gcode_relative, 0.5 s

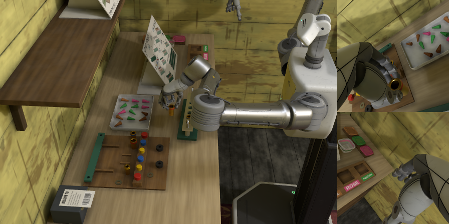R 347 -610 332, 0 0 -100, 42 -91 0, 104, tips 9 -10 133, 25 112 135, 7 113 135, -11 113 131. L 605 25 172, 0 1 -100, -99 -16 0, 22, tips 15 -30 134, 26 -67 136, 6 -68 135, -11 -47 60. Base. Camera 447 1370 1189, 10 -78 -61, -99 -12 0

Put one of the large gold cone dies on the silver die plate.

T2 G91 G1 X-64.5 Y-85.1 Z-12.0 A-0.2 B-0.1 C-4.8 S7.1
